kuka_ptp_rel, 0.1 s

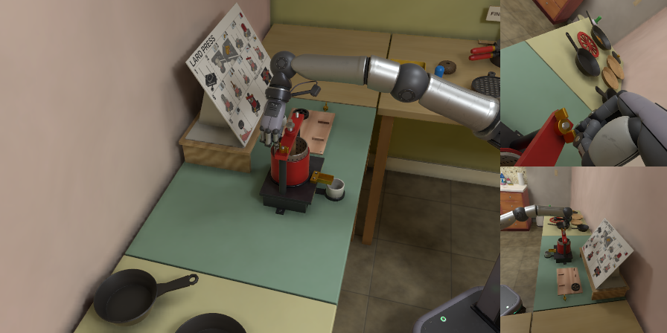R joints 125 31 -34 33 49 -84 -86, 557 -446 207, 0 0 -100, 77 63 0, 0, tips 18 37 68, 15 37 103, 5 37 62, -8 34 56. Torso joints 677. Base. Camera 1021 376 943, -33 -69 -65, -88 46 -5

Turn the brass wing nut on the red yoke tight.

PTP_REL {A1 0.71, A2 0.27, A3 -0.31, A4 0.83, A5 -0.29, A6 -0.01, A7 -0.66}
